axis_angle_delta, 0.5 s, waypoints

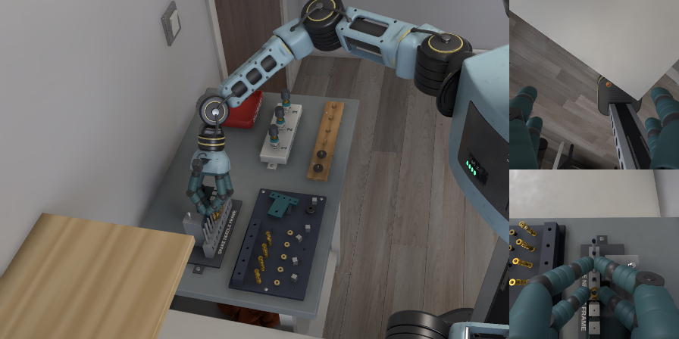R 547 -355 110, 33 47 -82, 82 -58 0, 0, tips 19 -7 130, 19 7 130, -19 11 131, -19 -11 131. L 443 260 285, 0 0 -100, 0 -100 0, 112, tips 19 66 131, 19 -66 131, -19 -66 131, -19 66 131. Base. Camera 628 460 1072, -16 -66 -73, -93 35 -11

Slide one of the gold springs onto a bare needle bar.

right position: 0.0 -0.1 1.3; rotation: 0.18 0.32 0.93 0.3; gripper: 1.8; thumb: 0.0 -1.0 0.1; index: 0.0 1.0 0.1; middle: 0.0 0.6 0.0; ring: 0.0 -0.5 0.0
left position: 0.0 0.0 0.0; rotation: -0.98 0.11 0.14 0.1
base: 0.0 0.0 0.0
